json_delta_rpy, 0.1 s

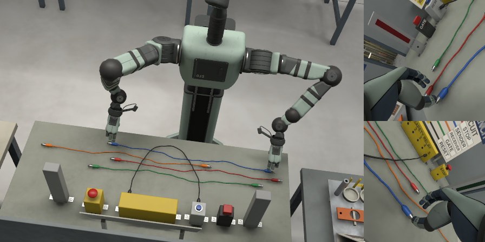R 315 -400 67, -1 -13 -99, 100 -4 0, 29, tips 13 18 104, 20 60 105, 5 60 105, -9 33 55. L 364 334 65, 3 11 -99, -100 9 -2, 29, tips 13 -19 104, 20 -60 106, 5 -60 105, -8 -34 55. Base. Camera 1435 -82 1740, -60 -1 -80, -10 99 7

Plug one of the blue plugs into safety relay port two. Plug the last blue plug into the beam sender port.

{"right": {"position": {"x": 0.7, "y": 1.0, "z": -4.2}, "grip": 0.35, "thumb": {"thumb_x": -0.3, "thumb_y": 1.5, "thumb_z": 0.0}, "index": {"index_x": -0.7, "index_y": -2.1, "index_z": 0.2}, "middle": {"middle_x": 0.0, "middle_y": -1.5, "middle_z": 0.0}}, "left": {"position": {"x": -0.4, "y": -0.3, "z": -3.9}, "grip": 0.35, "index": {"index_x": -1.0, "index_y": 1.3, "index_z": 0.0}}}
